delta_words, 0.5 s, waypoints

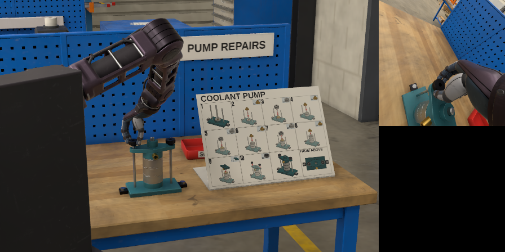R -166 549 1629, 0 100 0, -77 0 64, 22, tips 11 22 104, 20 57 105, 5 57 105, -9 36 47, -18 35 43. Base. Camera 712, 0 30 96, 100 0 0

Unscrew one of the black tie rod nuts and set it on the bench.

R right 1 up 11 cw 1 close 15t503519494i498487496m500489496r500500500l500500500 B500500500
